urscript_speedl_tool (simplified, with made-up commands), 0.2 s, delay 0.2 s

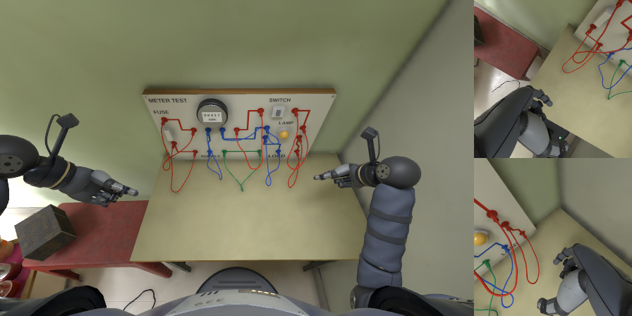R 292 503 323, -66 71 24, 71 50 50, 47, tips 15 4 124, 15 89 124, 7 43 74, -10 40 66, -22 39 60. L -273 416 214, 81 57 -11, 49 -78 -38, 47, tips 15 -4 123, 15 -89 124, 7 -44 74, -10 -40 66, -22 -39 59. Base. Head 0 52. Camera 695, 0 78 62, 100 0 0

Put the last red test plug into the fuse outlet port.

right: speedl(in_tool([0.018, 0.010, -0.007, 0.11, 0.11, 0.06]), a=5)
right: rq_move(130)
right: set_thumb([0.000, 0.000, 0.000])
right: set_index([0.000, 0.000, 0.000])
right: set_middle([0.000, 0.000, 0.000])
right: set_ring([0.000, 0.000, 0.000])
right: set_little([0.000, 0.000, 0.000])
left: speedl(in_tool([0.000, 0.000, 0.000, 0.00, 0.00, 0.00]), a=5)
left: rq_move(128)
left: set_thumb([0.000, 0.000, 0.000])
left: set_index([0.000, 0.000, 0.000])
left: set_middle([0.000, 0.000, 0.000])
left: set_ring([0.000, 0.000, 0.000])
left: set_little([0.000, 0.000, 0.000])
set_base([0.000, 0.000, 0.00])
set_head([0.00, 0.00])
